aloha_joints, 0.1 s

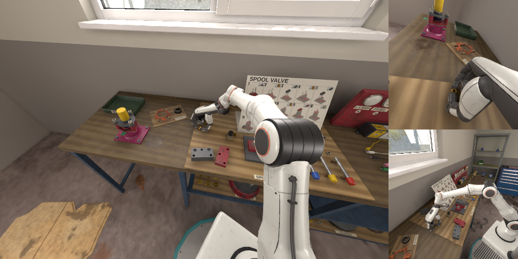R joints -35 38 76 23 77 -95, 481 499 12, -28 -1 -96, -8 100 1, 0, tips 24 50 154, 26 81 156, 9 62 96, -14 57 86, -30 57 77. Torso joints 390. Base. Camera 7 204 607, 56 39 -73, 58 -82 0
[-0.616, 0.656, 1.329, 0.401, 1.340, -1.652, 0.00, 0.024, 0.050, 0.154, 0.026, 0.081, 0.156, 0.009, 0.062, 0.096, -0.014, 0.057, 0.086, -0.030, 0.057, 0.077, 0.390, 0.000, 0.000, 0.000]

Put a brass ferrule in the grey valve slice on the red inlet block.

[-0.615, 0.652, 1.323, 0.395, 1.350, -1.649, 0.00, 0.026, 0.062, 0.149, 0.028, 0.070, 0.151, 0.009, 0.062, 0.092, -0.014, 0.058, 0.082, -0.030, 0.058, 0.075, 0.390, 0.000, 0.000, 0.000]
